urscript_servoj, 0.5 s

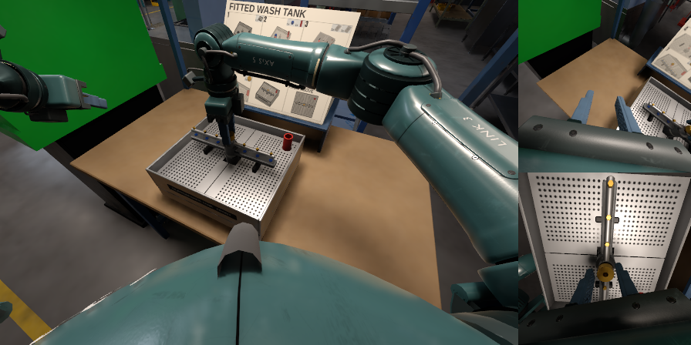R joints 93 -1 -90 60 -86 91 -15, 523 47 201, -1 0 -100, 97 -25 -1, 38. L joints 39 61 -16 123 -130 85 37, 514 337 309, 78 2 -63, 1 -100 -1, 40. Torso joints 408. Base. Head -4 50. Camera 106 -5 531, 64 -5 -77, -7 -100 0
servoj([1.6304, -0.0149, -1.5786, 1.0405, -1.5089, 1.5947, -0.2650]) # right
rq_move(168) # right
servoj([0.6864, 1.0675, -0.2847, 2.1511, -2.2748, 1.4789, 0.6413]) # left
rq_move(163) # left
set_torso([0.408])
set_base([0.000, 0.000, 0.0000])
set_head([-0.0707, 0.8714])

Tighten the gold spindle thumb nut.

servoj([1.6319, -0.0068, -1.5804, 1.0515, -1.5080, 1.5913, -0.1056]) # right
rq_move(209) # right
servoj([0.6870, 1.0678, -0.2848, 2.1528, -2.2749, 1.4802, 0.6423]) # left
set_base([0.000, 0.000, -0.0002])
set_head([-0.0717, 0.8687])
